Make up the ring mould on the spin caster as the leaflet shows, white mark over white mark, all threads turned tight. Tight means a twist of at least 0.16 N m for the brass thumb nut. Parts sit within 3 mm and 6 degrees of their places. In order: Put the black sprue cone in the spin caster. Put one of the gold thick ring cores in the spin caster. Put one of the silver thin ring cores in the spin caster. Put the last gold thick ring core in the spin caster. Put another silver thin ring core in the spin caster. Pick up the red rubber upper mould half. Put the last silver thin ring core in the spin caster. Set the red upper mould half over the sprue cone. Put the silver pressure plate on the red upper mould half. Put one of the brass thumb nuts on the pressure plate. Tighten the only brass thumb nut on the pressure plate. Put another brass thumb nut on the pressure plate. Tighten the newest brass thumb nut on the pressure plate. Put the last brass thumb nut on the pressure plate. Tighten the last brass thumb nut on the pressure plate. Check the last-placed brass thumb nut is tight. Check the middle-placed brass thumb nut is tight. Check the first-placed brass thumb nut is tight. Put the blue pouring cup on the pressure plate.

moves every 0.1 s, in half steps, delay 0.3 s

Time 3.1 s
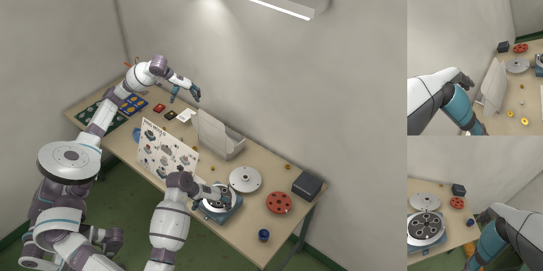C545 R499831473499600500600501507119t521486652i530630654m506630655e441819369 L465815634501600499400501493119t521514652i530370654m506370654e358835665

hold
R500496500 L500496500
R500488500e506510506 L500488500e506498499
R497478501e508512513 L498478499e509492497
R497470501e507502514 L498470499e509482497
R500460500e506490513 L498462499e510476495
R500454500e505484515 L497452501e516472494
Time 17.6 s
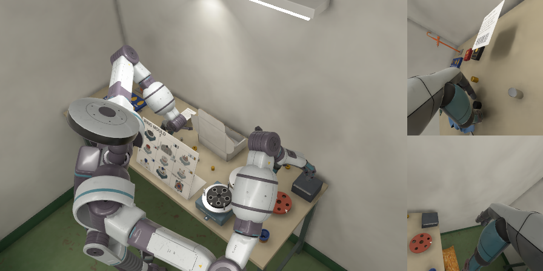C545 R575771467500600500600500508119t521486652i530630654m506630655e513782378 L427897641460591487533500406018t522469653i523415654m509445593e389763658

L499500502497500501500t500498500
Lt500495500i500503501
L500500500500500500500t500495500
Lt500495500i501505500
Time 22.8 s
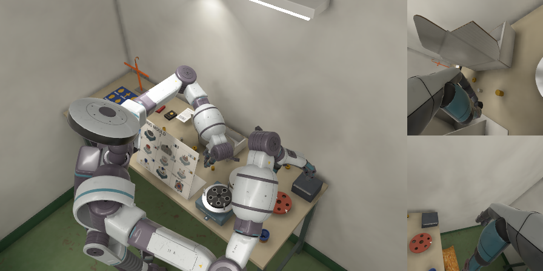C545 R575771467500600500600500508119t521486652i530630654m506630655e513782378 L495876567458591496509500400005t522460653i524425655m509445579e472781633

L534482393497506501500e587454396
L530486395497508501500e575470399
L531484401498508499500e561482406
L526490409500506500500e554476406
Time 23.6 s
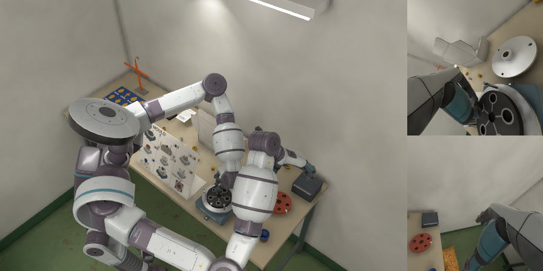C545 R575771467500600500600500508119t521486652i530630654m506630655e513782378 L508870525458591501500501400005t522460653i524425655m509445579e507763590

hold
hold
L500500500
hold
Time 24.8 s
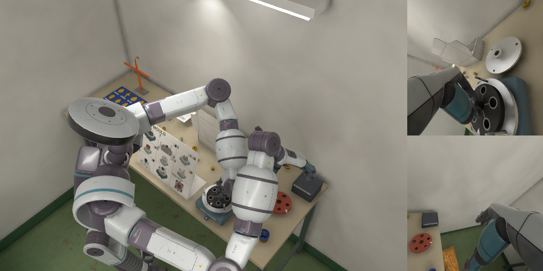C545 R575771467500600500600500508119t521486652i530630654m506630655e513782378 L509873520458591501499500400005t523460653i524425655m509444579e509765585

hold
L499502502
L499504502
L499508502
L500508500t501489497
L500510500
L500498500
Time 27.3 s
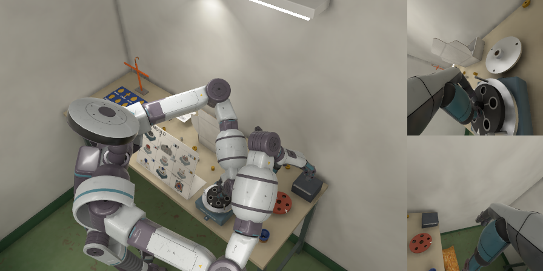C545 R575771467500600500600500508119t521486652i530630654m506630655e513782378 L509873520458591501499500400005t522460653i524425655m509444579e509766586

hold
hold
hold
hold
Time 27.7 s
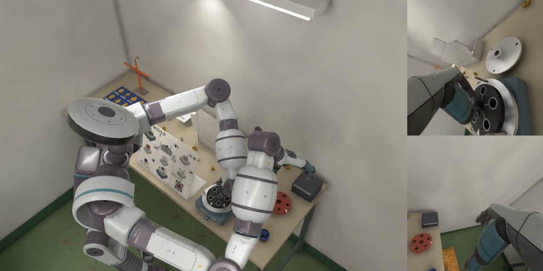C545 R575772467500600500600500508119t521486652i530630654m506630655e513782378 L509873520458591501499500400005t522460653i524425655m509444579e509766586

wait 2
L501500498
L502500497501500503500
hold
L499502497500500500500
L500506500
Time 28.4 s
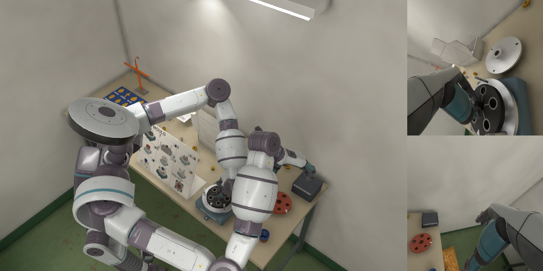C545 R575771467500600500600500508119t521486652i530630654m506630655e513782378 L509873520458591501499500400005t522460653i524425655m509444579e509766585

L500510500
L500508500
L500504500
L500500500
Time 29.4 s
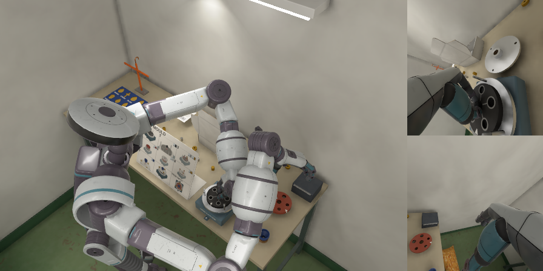C545 R575771467500600500600500508119t521486652i530630654m506630655e513782378 L510874520457590501499500400005t522460653i524425655m509444579e509767585

Lt500499500i500501500
Lt500501500i500499500
hold
Li500499500
Lt500501500i500499500
Lt500504500i499495500
Lt500507500i499492500m500502504
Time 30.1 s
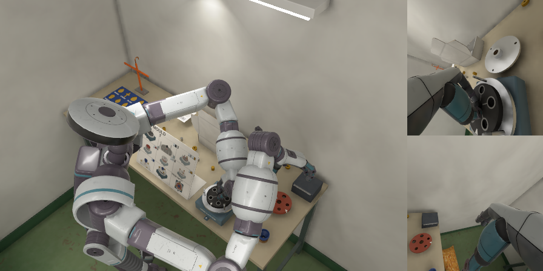C545 R575771467500600500600500508119t521486652i530630654m506630655e513782378 L510874520457590501499500400008t522462653i524424655m509444579e509767585

Lt500504500m500501504
Li500498500m500501510
Lt500499500i500501500m500501509
Lm500502505
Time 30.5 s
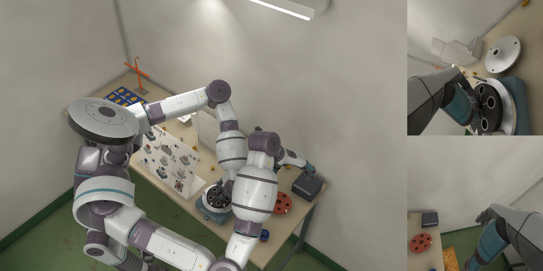C545 R575771467500600500600500508119t521486652i530630654m506630655e513782378 L510874520457590501499500400015t522467653i523417655m509445581e509767585

Lm500500503
Lm500499503
hold
hold
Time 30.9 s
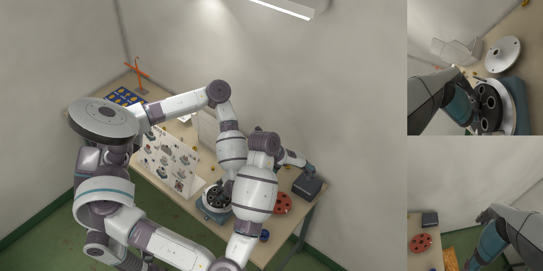C545 R575771467500600500600500508119t521486652i530630654m506630655e513782378 L510874520457590501499500400014t522467653i523417655m509447591e509767585

L499480502
L498460506t499501500i499499500
L494454534499500497500t499502500i499498500
L488466566499500494500
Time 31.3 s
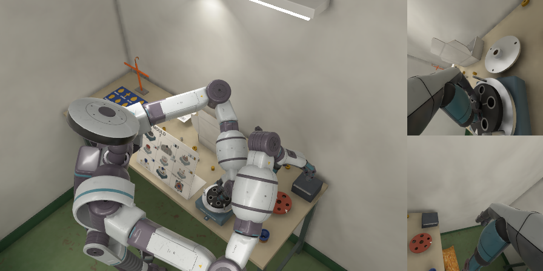C545 R575772467500600500600500508119t521486652i530630654m506630655e513782378 L509873520457590501499500400015t522467653i523417655m509446593e509766586

L483492592500500493500t500501500
L481516602500500493500e451490583
L482532605501500491500e449498579
L484536602501500491500e445504577
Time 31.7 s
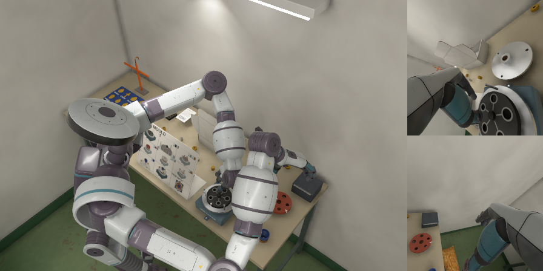C545 R575771467500600500600500508119t521486652i530630654m506630655e513782378 L508866532461592500499500400018t521469653i522416655m509446593e502760598

L483542599501500491500e443510577
L482544598501500491500e443512570
L481542595501500491500e439516568
L483540589501500491500e429536573
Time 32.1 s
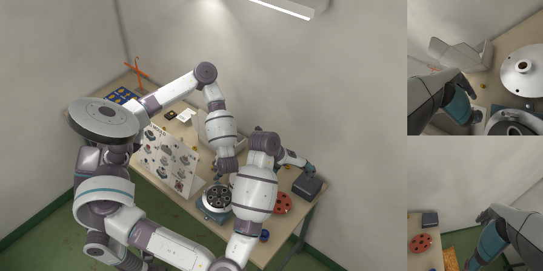C545 R575771467500600500600500508119t521486652i530630654m506630655e513782378 L504874554467594500499500400018t521468653i522415655m509446593e490761616

L484540576500500493500e431550565
L490534560502500494500e439552553
L496530536e463538531
L497526515
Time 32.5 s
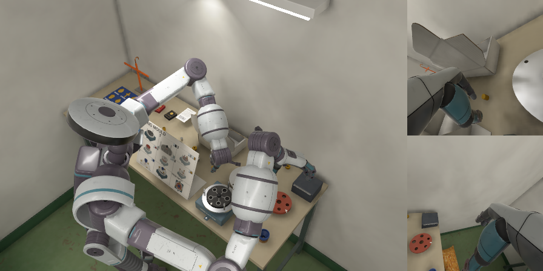C545 R575771467500600500600500508119t521486652i530630654m506630655e513782378 L501883573472596500499499400018t521468653i522415655m509446593e476768631

L501516503
L500506500501500498500
hold
hold
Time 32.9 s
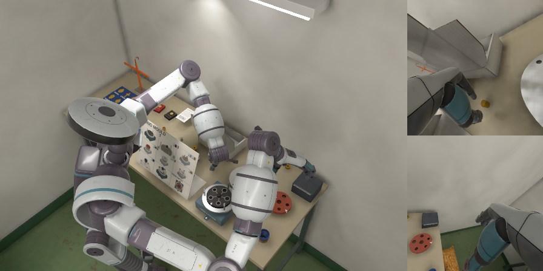C545 R575771467500600500600500508119t521486652i530630654m506630655e513782378 L501888578473596500499500400018t521468653i522415655m509446593e471773634

L506506506
L513514509
L512524508e495522504
L504528505498500499500e487536508
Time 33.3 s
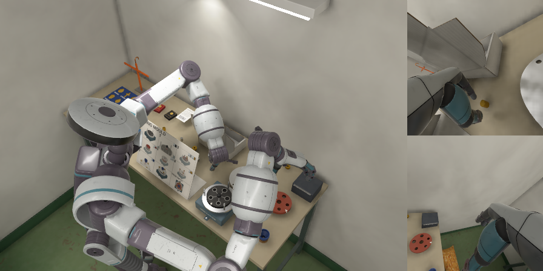C545 R575771467500600500600500508119t521486652i530630654m506630655e513782378 L501889579474597500499500400018t521468653i522415655m509446593e471774634

L498524503e490530505
L497518501
L498508499
hold
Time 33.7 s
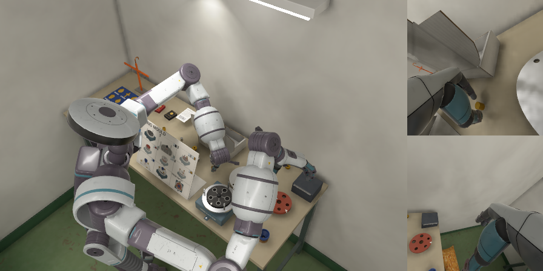C545 R575772467500600500600500508119t521486652i530630654m506630655e513782378 L502894580474596500499500400018t521468653i522415655m509446593e470779635

hold
Lt500498500i500504500
Lt500494500i501507500
Li501507500
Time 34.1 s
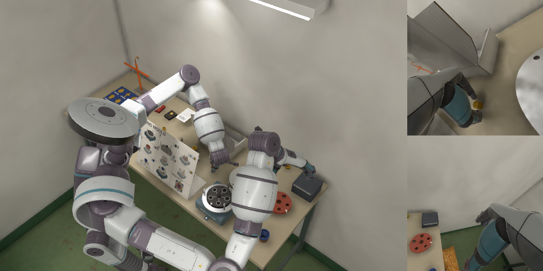C545 R575771467500600500600500508119t521486652i530630654m506630655e513782378 L502895580474597500499500400018t521468653i522415655m509446593e470780635

Lt500495500i501507500
Lt500496500i501507500
Lt500496500i501507500
Lt500497499i500504498
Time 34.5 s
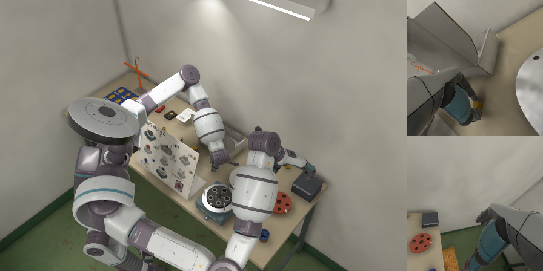C545 R575771467500600500600500508119t521486652i530630654m506630655e513782378 L502895580474597500499499400008t521463653i524423655m509446593e470780635

Lt501493498i501508497m500500497
Lt501488497i502511496m500501496
Lt501488496i502511496m500500496
Lt502487496i502512496m500500496
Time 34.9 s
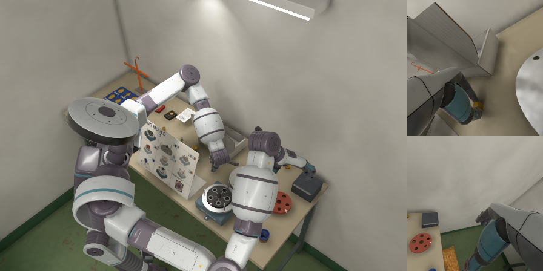C545 R575771467500600500600500508119t521486652i530630654m506630655e513782378 L502895580474597500499499400006t521462653i524426655m509446592e470780635

Lm500500496
Lt502488497m500500496
Lm500500496
hold
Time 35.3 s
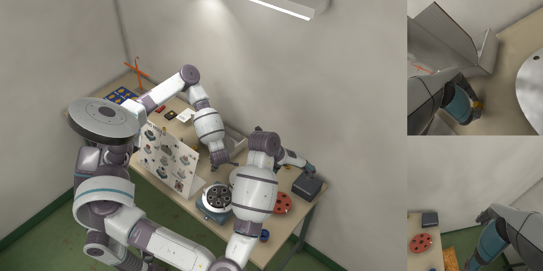C545 R575771467500600500600500508119t521486652i530630654m506630655e513782378 L502896580474597500499499400005t521461653i524426655m509446586e470780635

Lm500500496
hold
hold
L501482498m500499498
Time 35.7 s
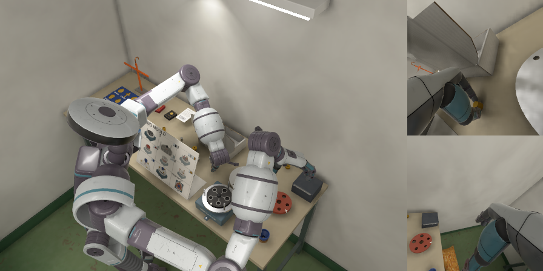C545 R575771467500600500600500508119t521486652i530630654m506630655e513782378 L502896580474597500499499400005t521461653i524426655m509446582e470780635

L502460494500502500500
L506440476500504500500
L512432455500504500500e523470484
L517432437502506501500e541470470
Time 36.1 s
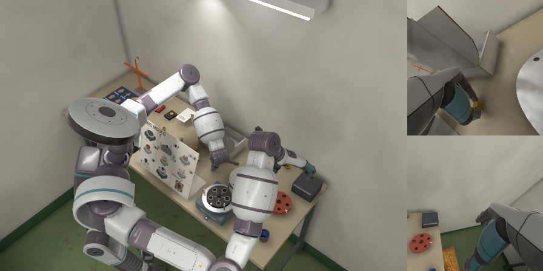C545 R575771467500600500600500508119t521486652i530630654m506630655e513782378 L502891579474597500498499400005t521461653i524426655m509445579e469778636

L523436424502508501500e553474458
L525442414502510501500e560478451
L525446411500510500500e560480444
L525450411499510502500e563476436
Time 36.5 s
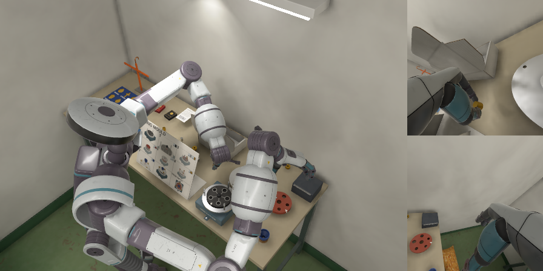C545 R575771467500600500600500508119t521486652i530630654m506630655e513782378 L505877567475597502494500400005t521461653i524426655m509445579e476772630

L524452408499510502500t503488497e570452419
L525456407499512502500e567452415
L529458404500512500500e563444407
L524472404499510502500e560450401
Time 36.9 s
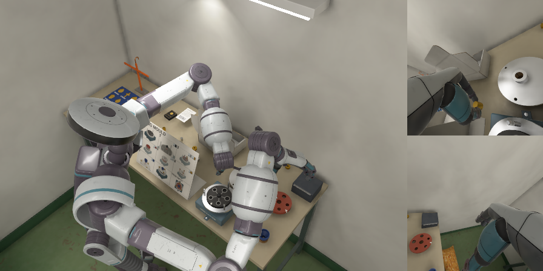C545 R575772467499600500600501508119t521486652i530630654m506630655e513782378 L510866548475597504486500401005t521461653i524426655m509445579e490766616

L527478403500510500500e553468408
L525504411500510500500e547502416
L522530426500510500500e540524428
L513546454e526532450
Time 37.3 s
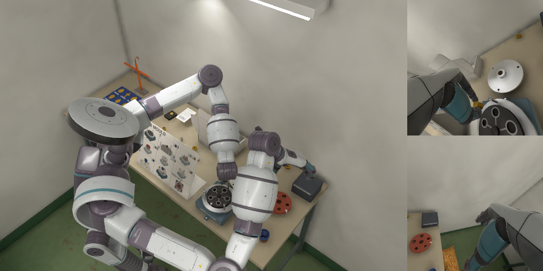C545 R575771467500600500600500508119t521486652i530630654m506630655e513782378 L516859527475597506478501403005t521461653i524426655m509445579e503756596

L507550478498502499500e514532471
L502544494
L498532499
L500516500
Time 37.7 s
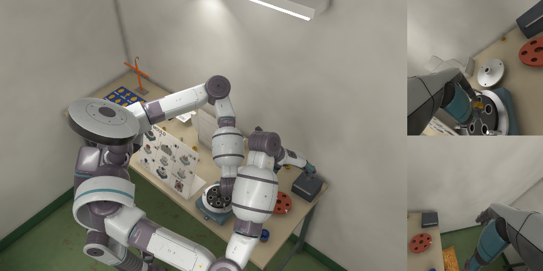C545 R575771467500600500600500508119t521486652i530630654m506630655e513782378 L519868516475596508473501404005t521461653i524426655m509445579e510762583

hold
hold
hold
hold
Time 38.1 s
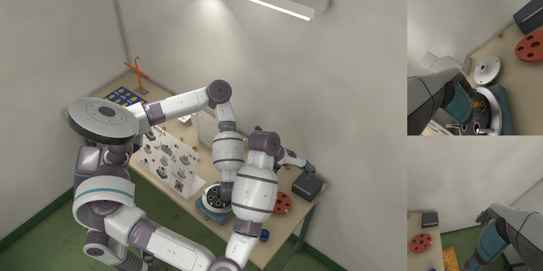C545 R575771467500600500600500508119t521486652i530630654m506630655e513782378 L519872515475597507473500404005t521461653i524426655m509445579e510765583

hold
L502502501
L500506500
L500508500
L500510500
L500510500
hold
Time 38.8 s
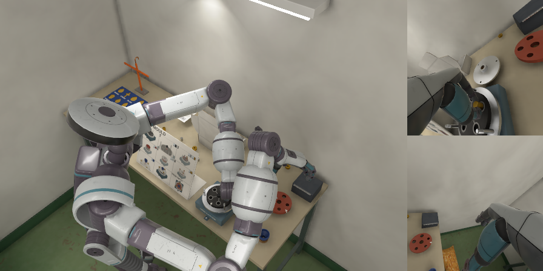C545 R575771467500600500600500508119t521486652i530630654m506630655e513782378 L519873515475597507473500404005t521461653i524426655m509445579e510766583

hold
L499502502t503490498i501509498
Lt501496499i500503499
Lt499500500i500499500
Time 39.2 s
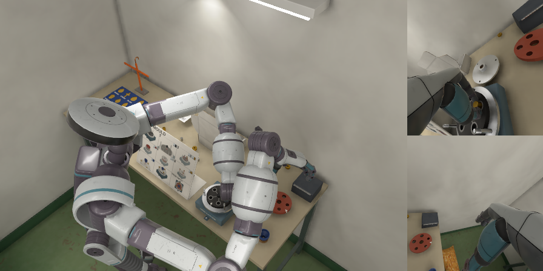C545 R575771467500600500600500508119t521486652i530630654m506630655e513782378 L519874515475597507473500404005t521461653i524426655m509445579e510767582

L500502500499500502500t499500500
Lt500500499i500499500
Lt501500500i500499500
Lt501502500i500497500
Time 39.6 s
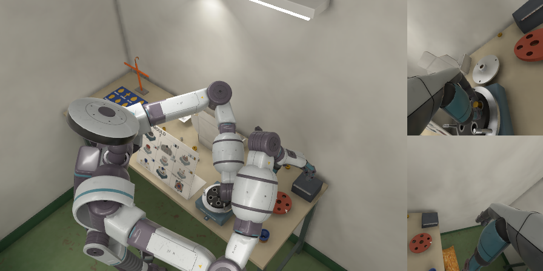C545 R575771467500600500600500508119t521486652i530630654m506630655e513782378 L519874515475597507473500404007t521463653i524426655m509445578e510767582

Lt500505500i499491500m500500502
Li499490500m500504505
Lt500502500i499491500m500501509
Lt500499500i499494500m500499509
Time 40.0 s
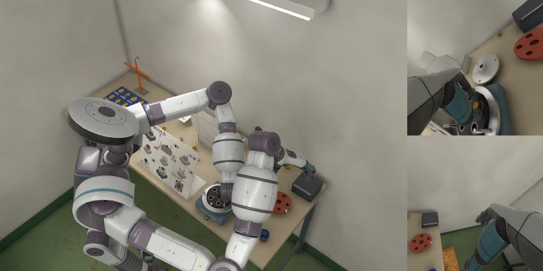C545 R575771467500600500600500508119t521486652i530630654m506630655e513782378 L519874515475597507473500404010t521465653i524425654m509445579e510767583

Lm500499507
Lt500498500i499496500m499500506
Lt500495499i500503500m499500502
Lt501494499i501506500m500500497
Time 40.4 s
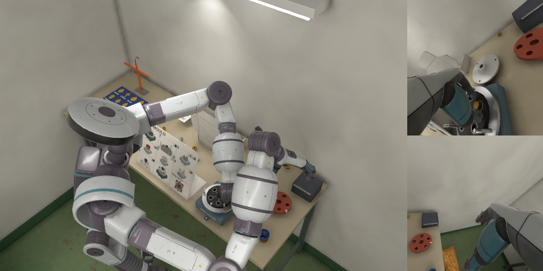C545 R575771467500600500600500508119t521486652i530630654m506630655e513782378 L519875515475597507473500404017t521468653i523414654m509446589e510767583

L500498500
L500482500t501496499i501505499m500500496
L500462500t500505501i499500500m500500503
L501436506500504500500i499499501m500500503e491454513
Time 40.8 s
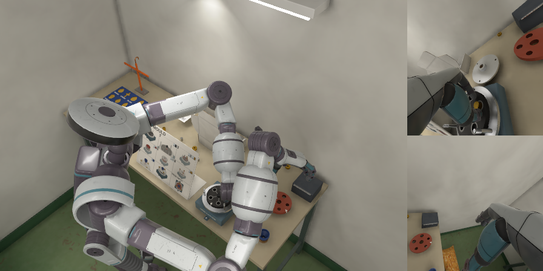C545 R575771467500600500600500508119t521486652i530630654m506630655e513782378 L519874515475597507473500404011t522463652i523416654m509446590e510767583

L501416510500508500500e488420511
L501412527499516497500m500499502e476396518
L502422544499526497500e463406543
L502446559499532497500e456438560
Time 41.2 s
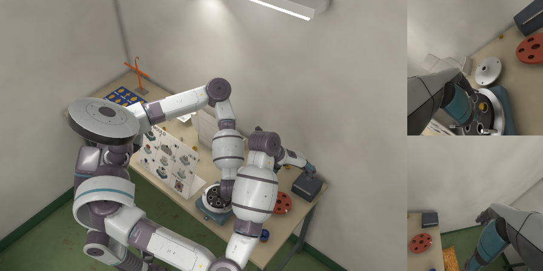C545 R575771467500600500600500508119t521486652i530630654m506630655e513782378 L519862517476597507470500404014t522466653i523417655m509446591e509757585

L501472565497534498500m500500501e452464569
L504488567498536496500e449486582
L505492565498536496500e444500585
L502500563498536496500
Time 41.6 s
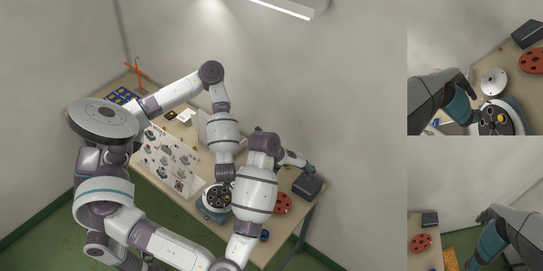C545 R575772467500600500600500508119t521486652i530630654m506630655e513782378 L520850528480597511450500413015t521467653i523417655m509446592e500742597

L502502563496536495500
L497502563496536495500
L495504563495536497500e410534601
L493504562495536497500e397562607
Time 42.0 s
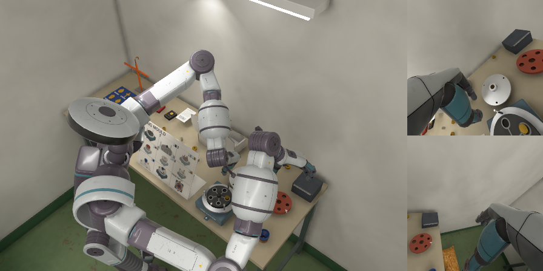C545 R575771467500600500600500508119t521486652i530630654m506630655e513782378 L521849541485598514431500428015t521467653i523417655m509446593e487742615

L490504560495536497500e385574607
L485502560495536497500e373568596
L479506558494536498500e362566587
L478502555493536496500e354558574
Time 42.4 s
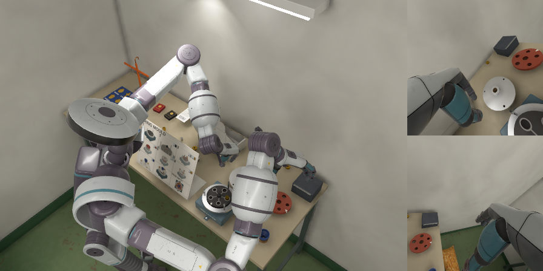C545 R575771467500600500600500508119t521486652i530630654m506630655e513782378 L520849554491599514414500449015t521467653i523417655m509446593e465752636

L473506552494536498500e354554563
L471504552494536498500e351546549
L467504550494536498500
L462504547492536497500
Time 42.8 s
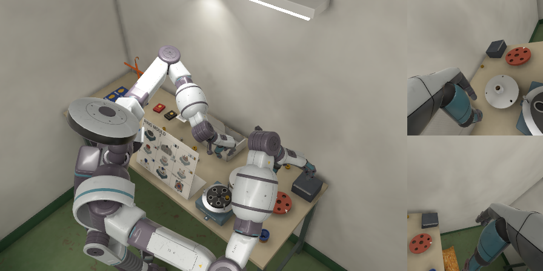C545 R575772467500600500600500508119t521486652i530630654m506630655e513782378 L516850566496599513403500475015t521467653i523417655m509446593e436764652

L458504546491536499500
L454504544493536500500
L453504543493536500500
L451504542493536503500
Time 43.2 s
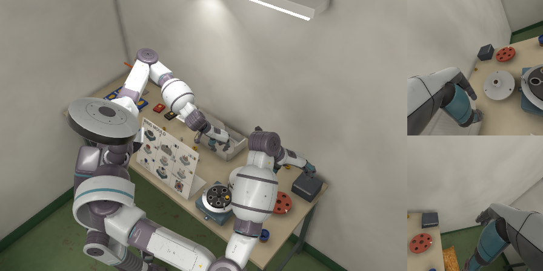C545 R575771467500600500600500508119t521486652i530630654m506630655e513782378 L509850576501599510400500502015t521467653i523417655m509446593e405772659

L448504543493536503500
L447508542493536503500e396526480
L447514542493534503500e410524477
L448526540492536505500e430516479
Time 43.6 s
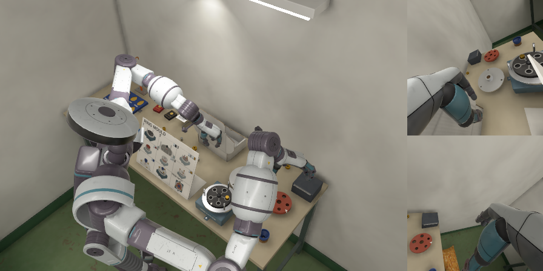C545 R575771467500600500600500508119t521486652i530630654m506630655e513782378 L499851585502600507404500529015t521467653i523417655m509446593e378779657

L450542539492536505500
L458568535495530504500
L468588527497522505500e496498499
L481598514498512503500
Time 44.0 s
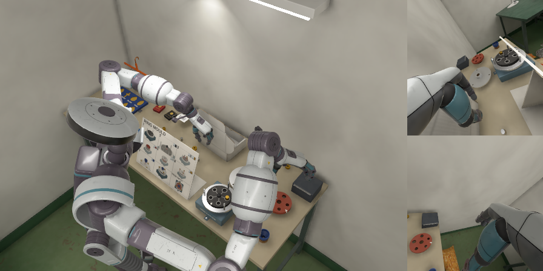C545 R575771467500600500600500508119t521486652i530630654m506630655e513782378 L488855594502600503416500554015t521467653i523417655m509446593e361782652

L493594507499504502500
L496582502
L499568502e548474514
L500550500e546472513
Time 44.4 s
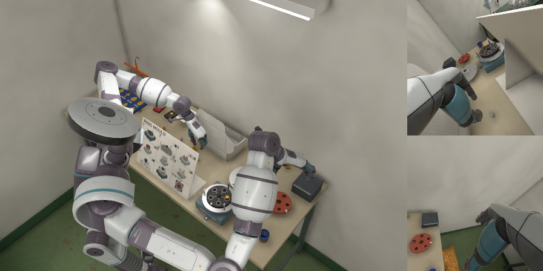C545 R575771467500600500600500508119t521486652i530630654m506630655e513782378 L482874599500600500424500565015t521467653i523417655m509446593e364781653

L498534499e538480508
L500516500
hold
L500500500
